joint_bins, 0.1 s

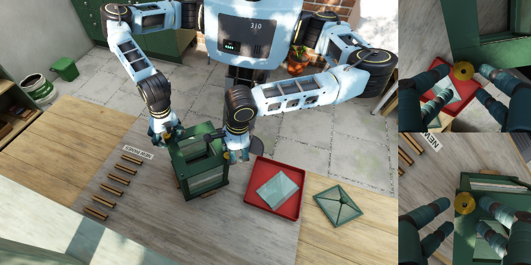R joints 107 35 -108 92 -76 81 96, 506 -144 221, 0 0 -100, -74 67 0, 35, tips 18 -25 131, 19 25 131, -19 22 130, -19 -22 130. L joints 101 26 -101 90 -80 84 -84, 492 75 222, 0 0 -100, -84 -55 0, 35, tips 19 25 131, 19 -26 131, -19 -23 131, -19 23 131. Torso joints 774. Camera 846 125 810, -54 -25 -80, -35 93 -5

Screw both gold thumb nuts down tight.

128 129 128 132 128 128 87 78 128 128 128 128 128 128 128 129 128 128 128 128 132 126 124 128 132 125 172 79 128 128 128 128 128 128 128 128 128 128 128 128 128
